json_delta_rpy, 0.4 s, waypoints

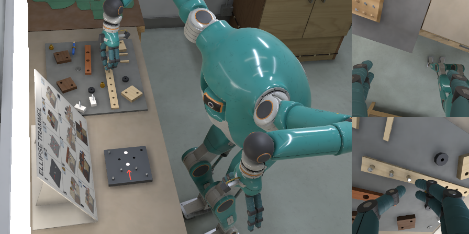R 397 -372 59, 17 17 -97, -16 98 14, 16, tips 0 -17 146, 12 16 147, -12 16 147. L 353 463 238, 0 0 -100, 0 -100 0, 126, tips 0 75 145, 12 -74 147, -12 -74 147. Base. Camera 930 986 1339, -37 -57 -73, -89 46 9

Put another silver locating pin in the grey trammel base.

{"right": {"position": {"x": 0.3, "y": 0.4, "z": -22.8}, "rotation": {"roll": -0.1, "pitch": -0.1, "yaw": 0.0}, "thumb": {"thumb_x": 0.0, "thumb_y": -0.6, "thumb_z": -0.1}, "index": {"index_x": 0.0, "index_y": 0.5, "index_z": -0.2}, "middle": {"middle_x": 0.0, "middle_y": -0.1, "middle_z": 0.0}}, "base": {"forward": -0.1, "left": -0.1, "turn_left": 0.0}}
